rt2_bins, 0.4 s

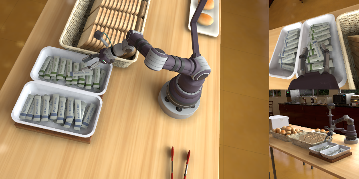R 398 4 822, 76 22 -62, 19 -97 -12, 40. Camera 228 545 1643, -3 -51 -86, -97 -18 14

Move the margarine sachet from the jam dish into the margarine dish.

0 128 130 124 116 127 137 144
